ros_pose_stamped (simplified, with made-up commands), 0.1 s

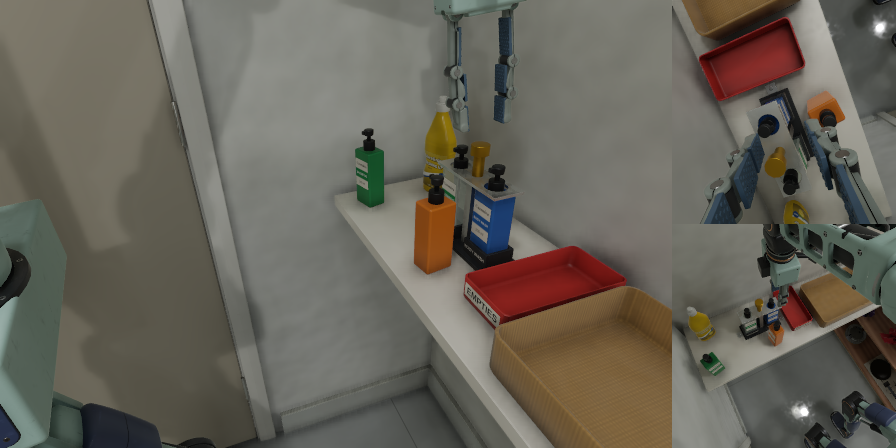R 631 61 254, 7 -9 -99, -96 26 -9, 46. Camera 213 -367 421, 36 79 -50, 89 -44 -6
pose: {position: {x: 0.6306, y: 0.0610, z: 0.2538}, orientation: {x: -0.607, y: 0.793, z: -0.058, w: 0.001}}
gripper: {position: 0.0461}

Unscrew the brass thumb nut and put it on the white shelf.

pose: {position: {x: 0.6496, y: 0.0777, z: 0.2518}, orientation: {x: -0.440, y: 0.897, z: -0.032, w: 0.008}}
